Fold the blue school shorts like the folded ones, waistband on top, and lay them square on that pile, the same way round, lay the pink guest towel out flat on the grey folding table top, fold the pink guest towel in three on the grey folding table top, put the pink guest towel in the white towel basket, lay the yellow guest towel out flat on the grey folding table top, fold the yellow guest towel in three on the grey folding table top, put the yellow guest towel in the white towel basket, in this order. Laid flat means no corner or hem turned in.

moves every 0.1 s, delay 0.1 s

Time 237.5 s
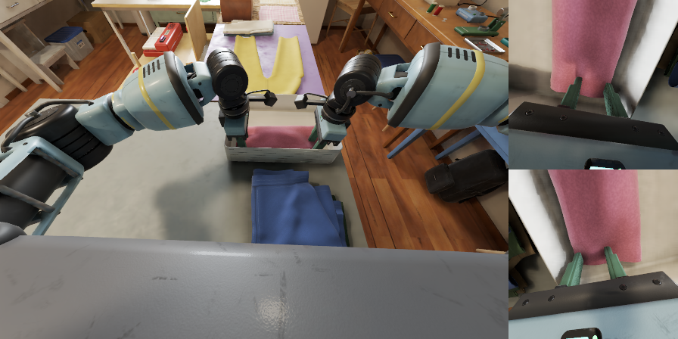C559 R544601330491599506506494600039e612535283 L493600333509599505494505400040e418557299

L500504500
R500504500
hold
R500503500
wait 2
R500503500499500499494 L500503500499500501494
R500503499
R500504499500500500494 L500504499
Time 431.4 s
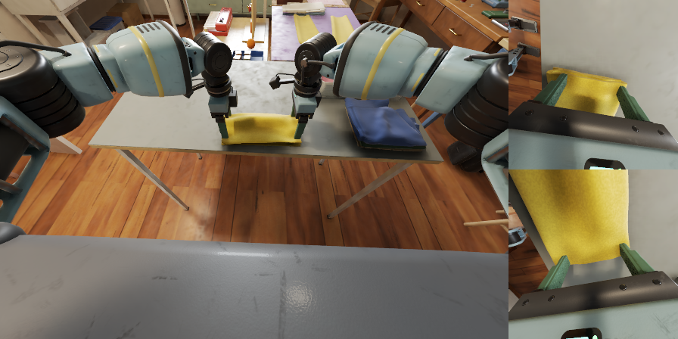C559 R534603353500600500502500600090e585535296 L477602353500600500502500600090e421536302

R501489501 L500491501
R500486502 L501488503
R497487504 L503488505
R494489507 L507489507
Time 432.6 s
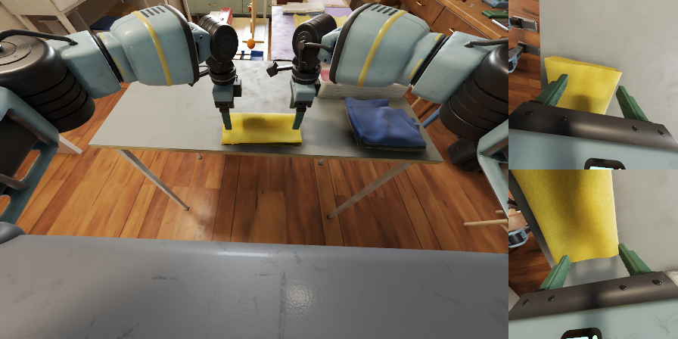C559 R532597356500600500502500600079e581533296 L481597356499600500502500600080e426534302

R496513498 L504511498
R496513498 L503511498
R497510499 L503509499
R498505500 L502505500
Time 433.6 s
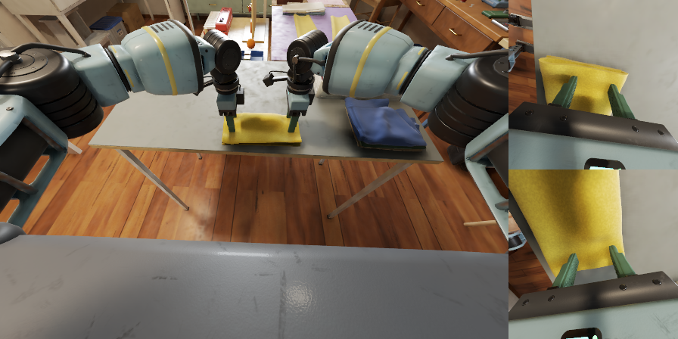C559 R530603355500600500503500600056e580536297 L482602356500600500502500600056e427538303

R500502500 L500501500
L500502500
hold
L500501500
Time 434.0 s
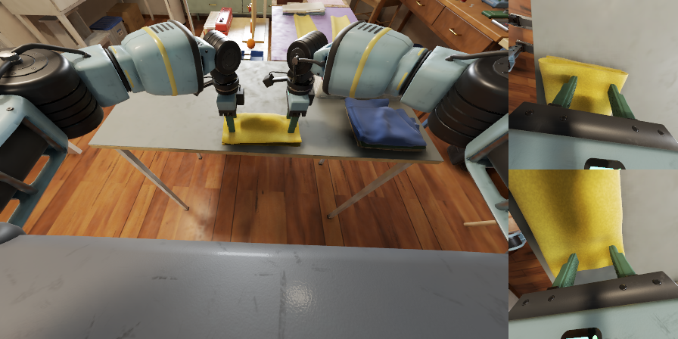C559 R530603355500600500503500600056e580536297 L482602356500600500502500600056e427538303

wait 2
R500501498 L500501498
R500501494 L500501494
R500501490 L500501491
R500501489 L500501490
R500501489 L499501489
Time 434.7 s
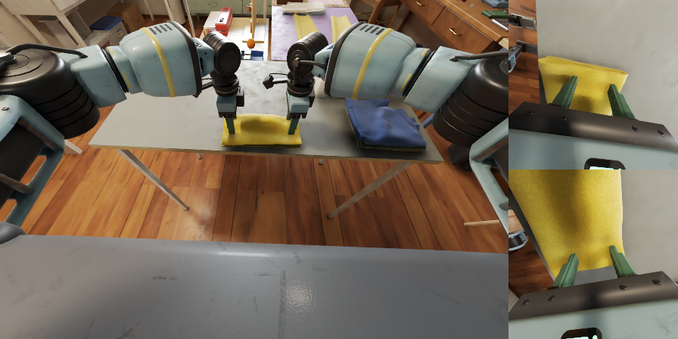C559 R530603353500600500502500600056e582536296 L482602354500600501502499600056e425538302

R500501489 L499501489
R500501489 L500501490
R499501489 L500501490
R499501490 L500501490
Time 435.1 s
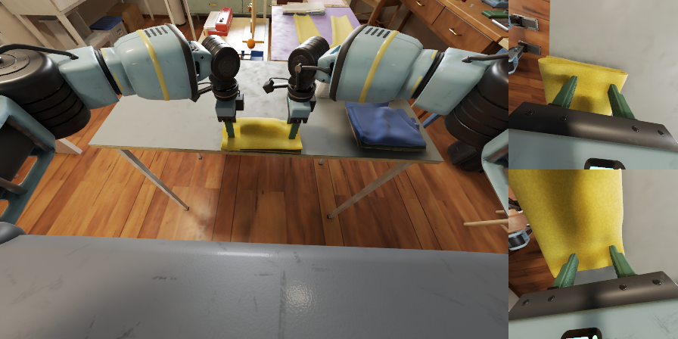C559 R530603348500600500502500600056e586535296 L482602349500600501502499600056e422537302

R500501489 L499502490
R500501489 L499501490
R500501489 L499501489499499500500
R500501492 L500501491
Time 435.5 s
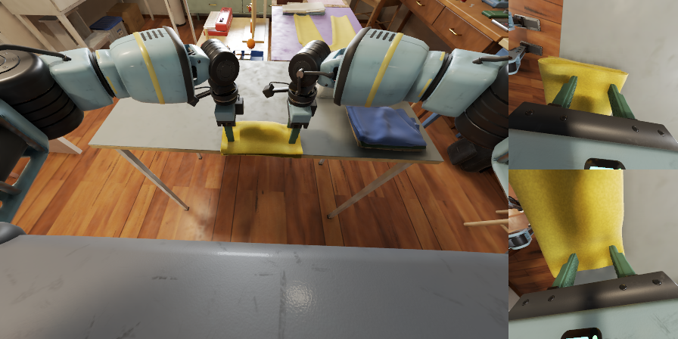C559 R530603343500600500502500600056e589535295 L482602345500600501502499600056e419537301

R500501496
hold
hold
R501490499500500499504 L499491499500501500504
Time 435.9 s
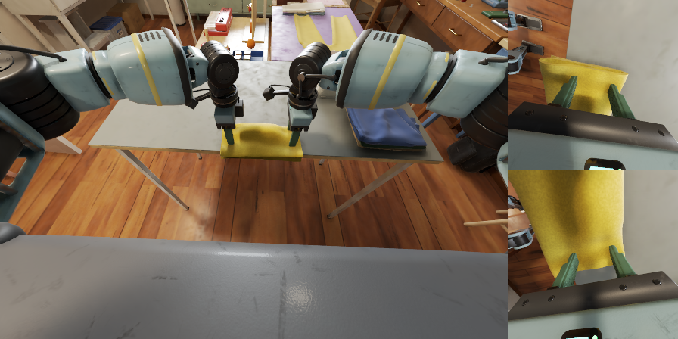C559 R530603341500600500502500600056e590535294 L482602343500600500501500600056e418537301

R502479498 L498481498
R502477497504500500500 L498480496503500500500
R502484494508500500500 L499486493507500500500
R503489490511500500500 L499489489512501500500
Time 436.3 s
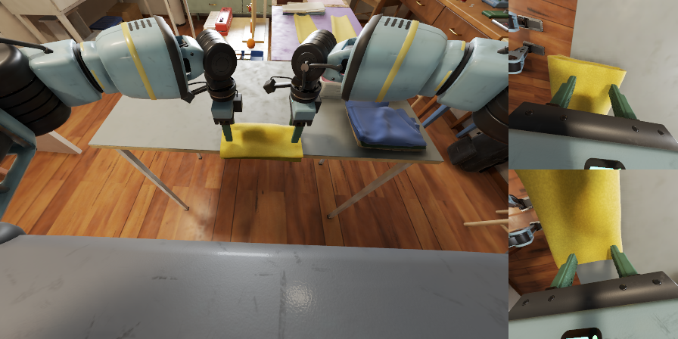C559 R530597340501600502502498600060e592531293 L481597342500600502502498600060e416534300

R502490485514500499500 L498490484514501500500
R502492480516500499500 L498491479515501499500
R501493478516501500500 L499493476515501499500e484489493
R501496478516501500500 L499496476516500500500e488489494
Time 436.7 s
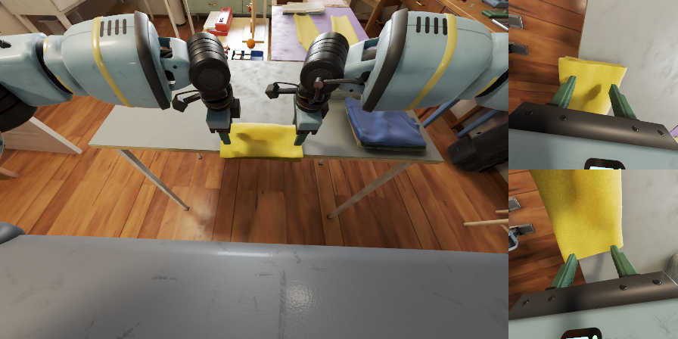C559 R531592334501597523502477597060e600526289 L481592336501597523503477597060e408530298

R500498478516500499500e509493494 L499498477516500500500
R500500478517500499500 L499501478516501499500
R499503479517500499500 L499503479516500499500
R499507481516500499500 L499507480516500500500
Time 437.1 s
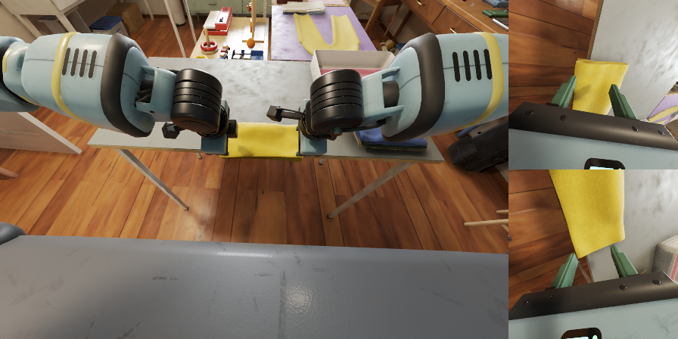C559 R532590324502589546503454589060e604523286 L480590326502589546503454589060e404527295

R499509483516500500500 L499510482516500500500
R500510487515500500500 L499512486515500500500
R500512491515500499500 L500512491514500500500
R500514497514500499500e487516508 L500514496513500499500
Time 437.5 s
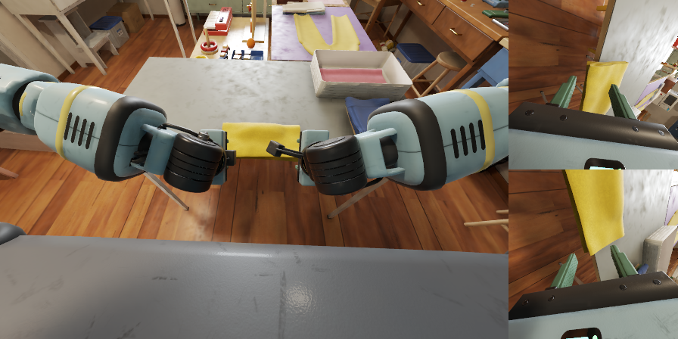C559 R531594317502575566502434575060e603528288 L480594318502575566503433575060e406531297

R499517499513500500500e486517508 L500517499513500499500
R500518500512500500500e488521506 L500519500512500500500
R500517500510500499500 L500518501510500500500
R500511501506500499500 L500511501506500500500
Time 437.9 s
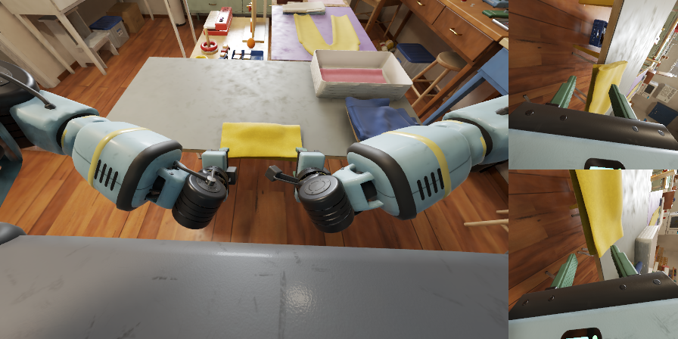C559 R531601316503560580502420560060e598536291 L480601318503560580502420560060e411540299

hold
R500500500 L500500500
hold
R500501501
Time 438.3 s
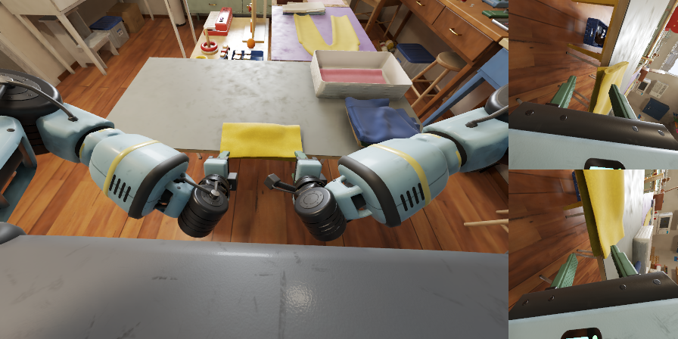C559 R531604316503556583502417556060e596540292 L480604318503556583502417556060e413543299

R500503505 L500502505
R501506509 L501504510e500496501
R501506512 L501505513
R501505515500500501500 L502504515
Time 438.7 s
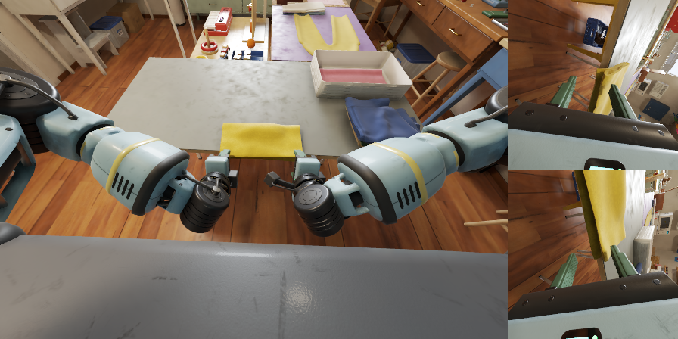C559 R531605319503556583502417556060e596540292 L480605321503556583502417556060e413542299

R500502515 L501502516
R500501515 L500501516
R500500514500501500500 L500499515500501500500
R501500511 L501499512
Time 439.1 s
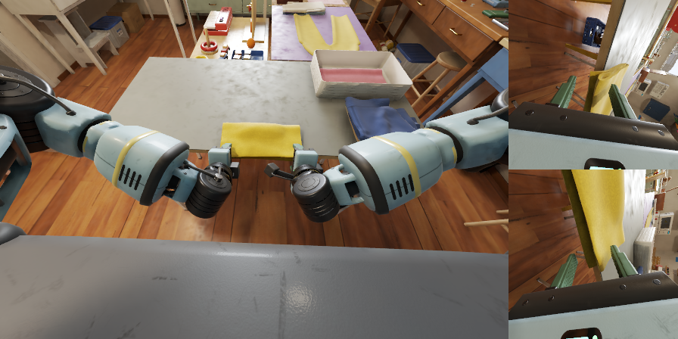C559 R531606325503556583502417556060e597540291 L481606327503556583502417556060e412541299

R500499506 L500500507
hold
L500500500
hold
R500500500500500500460 L500499500500500500460
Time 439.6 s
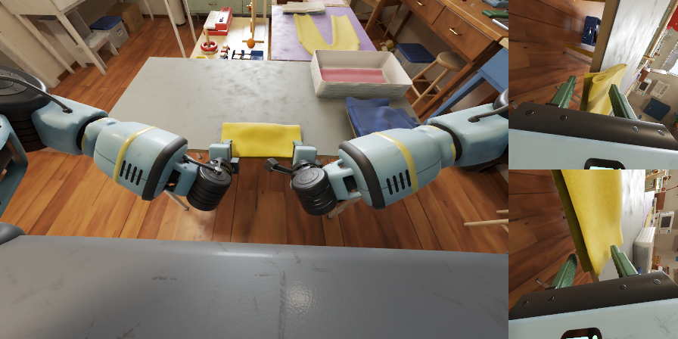C559 R532606327504556583503417556060e597539291 L481606330504556583503417556060e411541299

R500496500500500500460e499493501 L500496499500500500460
R500492499500499500460 L500493498500500500460
R500490498500499500460 L500491497500499500460
R501491499 L500491497500499500490e501494500
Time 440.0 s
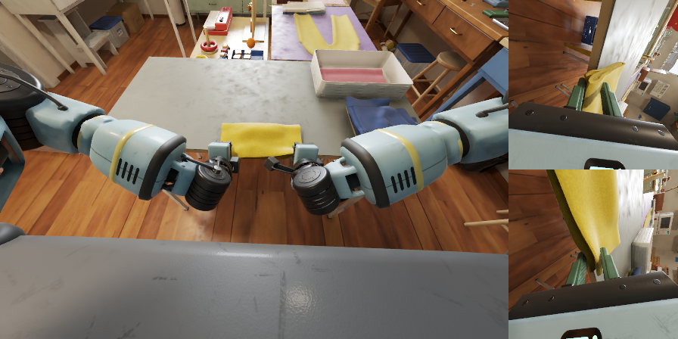C559 R532604327503556583502417556019e597537291 L481603329504556583503417556021e411540299

R500494500 L501495498500500500493e502493501
L500499499500500500491e501496501
L500501500500500500495e500501500
L500499501500500500495
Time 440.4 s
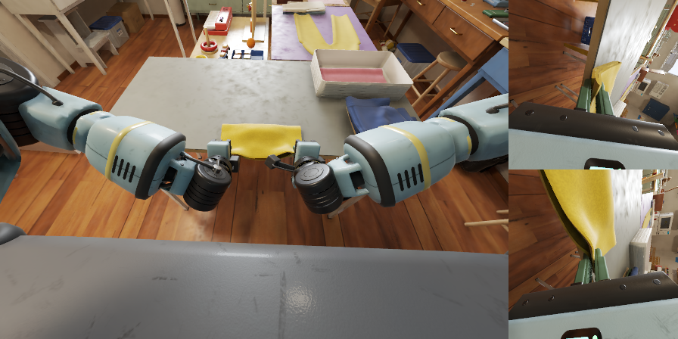C559 R532601327503556583502417556007e598535291 L481601328503556583502417556010e411538299

L500500500500500500495
hold
hold
hold
R500492501497500500500 L500493502496500500500
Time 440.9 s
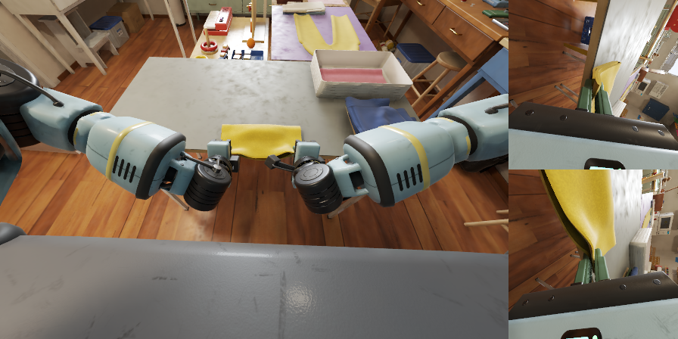C559 R532602327503556583502417556007e598535291 L481602329503556583502417556008e411538299

R500484503493500500500 L500485504492500500500
R500480505490500500500 L500480505490500500500
R501480506489500500500 L500479506489500500500
R501479508487500500500 L500479508488500501500
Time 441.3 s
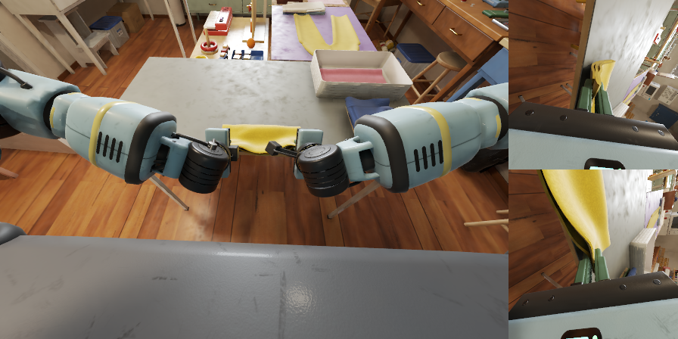C559 R532595329503565576502424565007e600529289 L481595330503565576502424565007e408533298

R501479510486500501500 L500478510487500501500
R500479511486500501500 L501478512486500500500
R500478512485500501500 L501478514485500500500e499479495
R501478513484500501500 L501478514485500500500
